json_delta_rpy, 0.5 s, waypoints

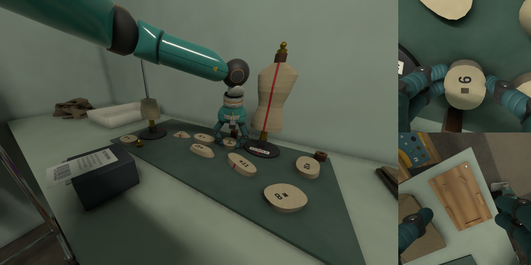R 364 -399 1091, 0 0 -100, -100 8 0, 72, tips 0 -46 146, 12 44 146, -12 44 146. L 521 340 826, 15 9 -98, -61 79 -2, 41, tips 0 31 145, 12 -26 146, -12 -30 146. Base. Head 52 24. Camera 165 72 1056, 57 72 -40, 78 -62 0

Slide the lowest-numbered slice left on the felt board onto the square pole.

{"right": {"position": {"x": -0.1, "y": 0.1, "z": 0.4}, "grip": 0.58, "index": {"index_x": 0.0, "index_y": 0.4, "index_z": 0.0}, "middle": {"middle_x": 0.0, "middle_y": 0.4, "middle_z": 0.0}}, "left": {"position": {"x": -22.5, "y": 36.7, "z": 80.1}, "rotation": {"roll": 0.0, "pitch": 0.3, "yaw": -15.7}, "grip": 0.21, "thumb": {"thumb_x": 0.0, "thumb_y": -14.0, "thumb_z": -3.8}, "index": {"index_x": 0.0, "index_y": 12.8, "index_z": -2.9}, "middle": {"middle_x": 0.0, "middle_y": 12.9, "middle_z": -2.9}}, "base": {"forward": 0.0, "left": -0.1, "turn_left": 0.0}}
